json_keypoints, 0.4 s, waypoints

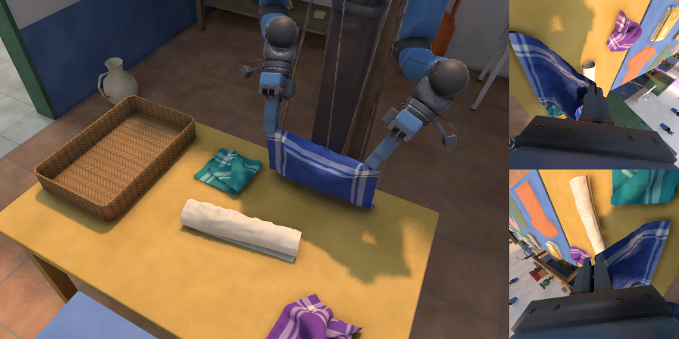R 514 -2 218, 63 23 -74, -76 -1 -65, 9. L 514 248 225, 61 -34 -72, 76 0 64, 2. Base. Camera 1155 291 810, -61 -32 -72, -48 88 2
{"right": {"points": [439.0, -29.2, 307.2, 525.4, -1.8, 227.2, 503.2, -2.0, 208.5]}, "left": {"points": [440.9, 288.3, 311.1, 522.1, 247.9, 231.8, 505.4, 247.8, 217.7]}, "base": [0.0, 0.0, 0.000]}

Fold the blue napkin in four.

{"right": {"points": [390.1, -29.7, 347.6, 474.1, -2.6, 265.3, 455.2, -2.6, 249.6]}, "left": {"points": [390.9, 288.3, 351.7, 471.7, 248.1, 272.0, 456.2, 247.9, 258.9]}, "base": [0.5, 0.0, 0.000]}
